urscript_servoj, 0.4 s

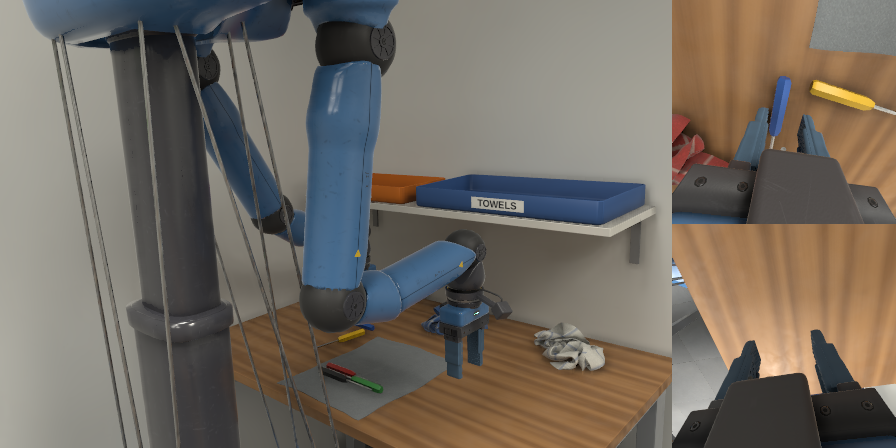R joints 3 -17 115 0 -98 -93, 330 -230 122, 0 0 -100, 100 0 0, 59. L joints 5 24 53 0 -78 -96, 566 254 55, 0 0 -100, -100 3 0, 36. Torso joints 792. Camera -565 -805 623, 69 69 -20, 70 -71 -5
servoj([0.0592, -0.2950, 2.0039, 0.0030, -1.7070, -1.6280]) # right
rq_move(95) # right
servoj([0.0801, 0.4274, 0.9315, 0.0010, -1.3586, -1.6837]) # left
rq_move(158) # left
set_torso([0.792])

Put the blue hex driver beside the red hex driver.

servoj([0.1006, 0.4925, 0.7642, -0.0016, -1.2531, -1.7034]) # left
